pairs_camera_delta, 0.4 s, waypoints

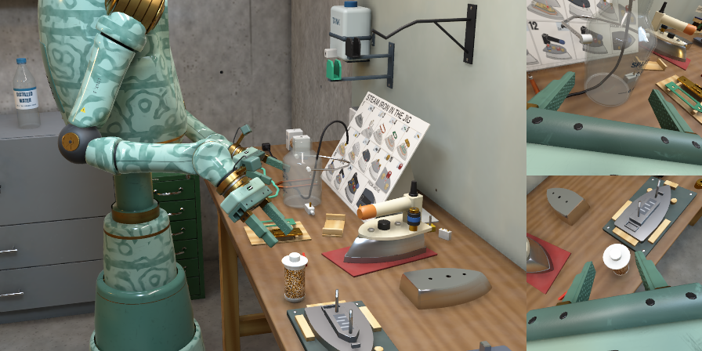R 31 118 1384, 67 73 -13, -46 28 -84, 60. L 38 -4 1939, 86 38 -34, -46 29 -84, 110. Base. Camera 691, -2 -95 -32

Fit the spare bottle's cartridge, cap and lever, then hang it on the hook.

R: position x=+31 y=+35 z=-6 rotation rx=+0.0 ry=+0.3 rz=+0.1 grip=-10 | L: position x=+0 y=+0 z=+0
